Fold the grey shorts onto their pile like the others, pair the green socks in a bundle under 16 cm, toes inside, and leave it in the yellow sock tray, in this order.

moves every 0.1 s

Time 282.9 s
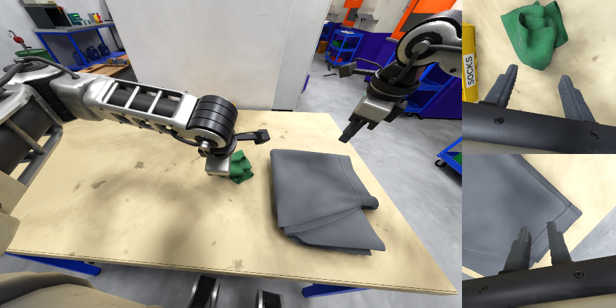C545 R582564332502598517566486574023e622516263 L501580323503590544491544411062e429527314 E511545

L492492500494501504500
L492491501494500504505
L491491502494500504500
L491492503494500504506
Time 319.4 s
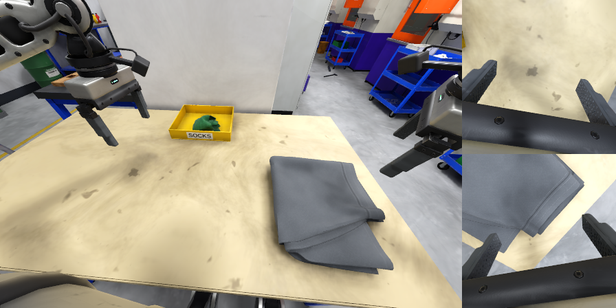C545 R588554306502599517565486574110e631516243 L443556329500600500477500403107e391523285 E511545

done
